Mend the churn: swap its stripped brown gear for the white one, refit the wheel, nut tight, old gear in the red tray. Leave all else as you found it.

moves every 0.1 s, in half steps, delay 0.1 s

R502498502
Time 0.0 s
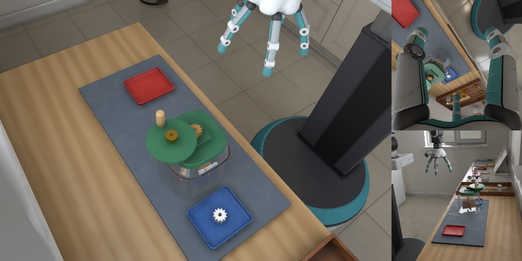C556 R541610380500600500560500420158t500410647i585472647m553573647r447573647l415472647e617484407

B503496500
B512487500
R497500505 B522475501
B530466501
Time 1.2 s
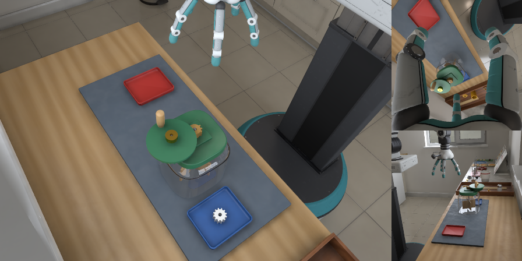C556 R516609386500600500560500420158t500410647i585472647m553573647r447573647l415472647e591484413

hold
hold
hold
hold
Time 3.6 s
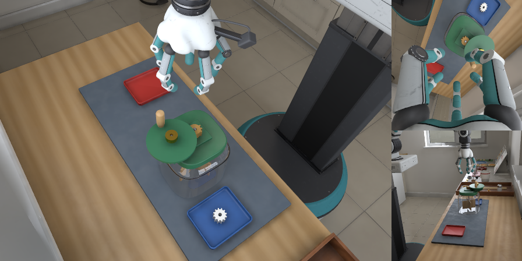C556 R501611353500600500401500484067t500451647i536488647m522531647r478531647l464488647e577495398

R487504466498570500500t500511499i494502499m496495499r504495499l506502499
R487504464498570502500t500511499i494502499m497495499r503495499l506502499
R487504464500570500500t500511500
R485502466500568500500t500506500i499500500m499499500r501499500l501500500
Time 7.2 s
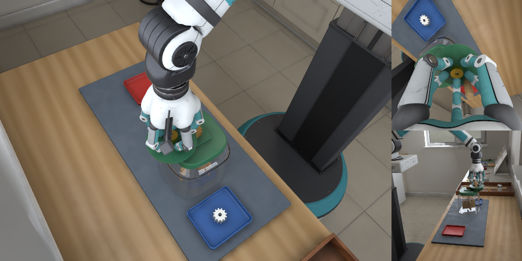C556 R495637336500600500443500582036t500473647i525492647m515521646r485521646l475492646e563515383

R500496502500494500500l508502500
R500496502500490500500t500506500i495502500m497496500r503496500l504501500
R500496502500484500500t500506500i495502500m497496500r503496500l505502500
R500498502500480500500i495501500m497496500r503496500l504502500
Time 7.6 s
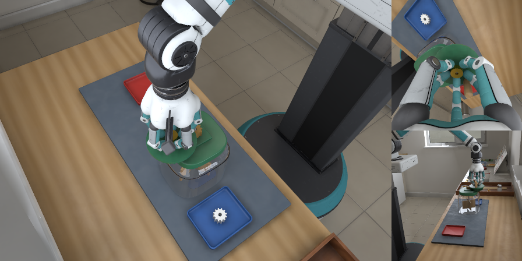C556 R495637335500600500440500580027t500479647i521494647m513517646r487517646l480493647e564515383

R501498504500472500500t500503498i496501498m498497498r502497498l504501498
R501498504500466500500t500508494i489503493m494491493r507491493l511503493
R501500504500460500500t500513491i482505488m490485489r512486488l517506489
R500498502500456500500t500510494i487503492m494490493r509491493l511506493
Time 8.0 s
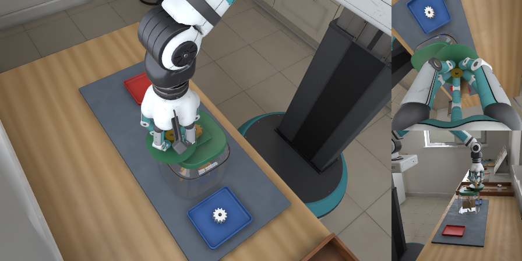C556 R495637335500600501425500566021t500481647i518495647m511515646r488515646l483493646e564515383

R501496504500450500500t500511495i485502492m494488493r511490493l512509493
R501496504500444500500t500512494i483501491m495484491r513489491l514511491
R501496504498434500500t500513493i481500490m495481490r516489490l515513490
R500496502498420500500i480498489m496480489r516491490l514513490
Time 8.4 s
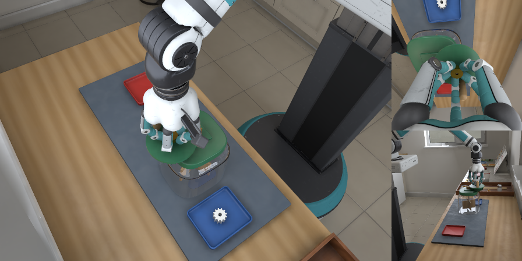C556 R495637336500600501406500534020t500482646i518499645m507517645r486512645l484492645e564515383

R500496502500408500500i479495489m497480490r517493491l513513491
R500496500502398500500i478494489m498479490r518494491l512514491
R500496500500394500500
R502496500500394500500i478499488m495480489r514492491l513509491
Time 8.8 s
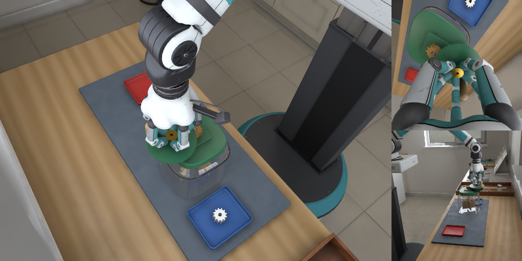C556 R495637336500600500405500468019t500482646i519496646m510516645r489512645l484496645e563515383

R502496502500396500500t500514492i479505488m490484489r511489491l514502492
R502496502500396500500i482511488m487486489r507486491l514497493
R504496501500396500500i483513488m486486489l514495493
R505496503500394500500
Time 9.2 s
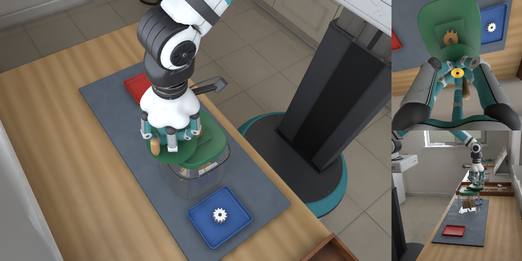C556 R494637335500600500456500410020t500482646i516489646m514513645r493516645l484501644e563515383

R503496504500394500500i482512488l516496492
R503496504500396500500
R503498504500396500500
R503498504500396500500
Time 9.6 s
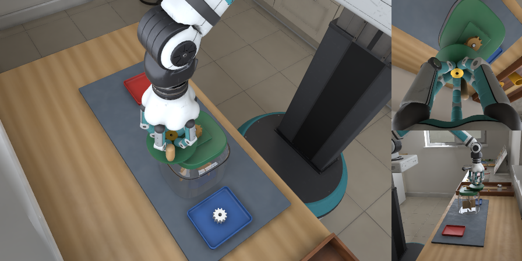C556 R495637335500600500534500406019t500482646i517492646m511515645r490514645l483497645e563515383

R501496504500394500500i482511488m491483488l517498491
R501498504500394502500
R501498504500396502500
R501496504500396500500i482511488m492482489l517497491
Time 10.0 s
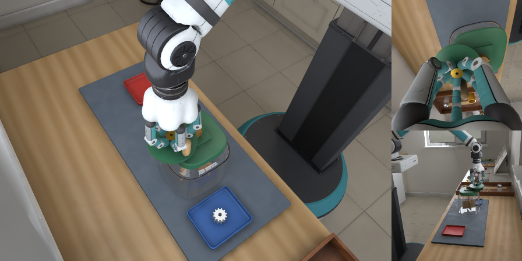C556 R495637335500600500591500458019t500482646i517493646m510515645r490514645l483496645e564515383

R501498504500402500500
R501498504500420500500
R501496504500444500500
R501498504500472500500
